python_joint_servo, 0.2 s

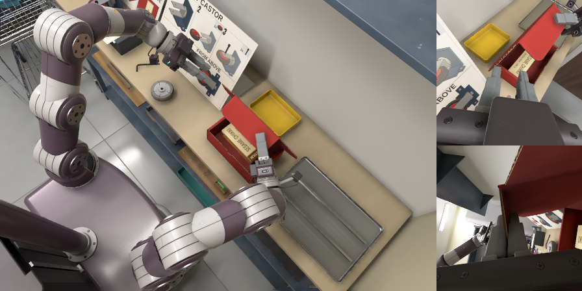R joints 20 26 54 84 -71 -97 -92, 512 -131 207, 59 78 20, 35 -2 -94, 6. L joints 16 28 -4 108 -112 -60 57, 521 130 268, 36 -74 -57, -90 -44 0, 26. Torso joints 708. Base. Camera 104 -296 1073, 31 25 -92, 71 -71 5
right.servo_j([0.351, 0.458, 0.950, 1.460, -1.234, -1.688, -1.609])
right.gripper.move(0.006)
left.servo_j([0.273, 0.481, -0.063, 1.893, -1.948, -1.053, 0.986])
left.gripper.move(0.026)
torso.move(0.708)
base.move(0.000, 0.000, 0.000)

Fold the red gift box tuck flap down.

right.servo_j([0.348, 0.522, 0.970, 1.385, -1.246, -1.762, -1.710])
right.gripper.move(0.000)
left.servo_j([0.273, 0.480, -0.063, 1.894, -1.948, -1.053, 0.985])
